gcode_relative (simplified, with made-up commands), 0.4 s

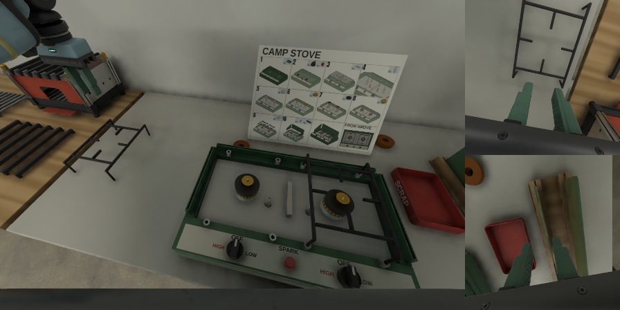R 463 -647 1049, 0 0 -100, -22 -98 0, 28. L 645 395 1067, 0 -1 -100, 22 98 -1, 28. Base. Head 0 49. Camera 186 -1 1320, 66 0 -76, 0 -100 0

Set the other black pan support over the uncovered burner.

T2 G91 G1 X-2.9 Y1.2 Z-89.2
